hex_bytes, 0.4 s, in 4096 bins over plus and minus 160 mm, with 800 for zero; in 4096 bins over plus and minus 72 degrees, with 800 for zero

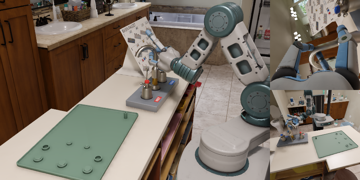R 91 371 1182, -47 -4 88, -81 41 -42, 14, tips 0 -17 156, 97 0 156, 0 16 156, -109 0 150. Base. Camera 589, 0 43 90, 100 1 0

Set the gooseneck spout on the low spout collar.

8748357F4800800800FF5800800800800800800800800800800800800800800800
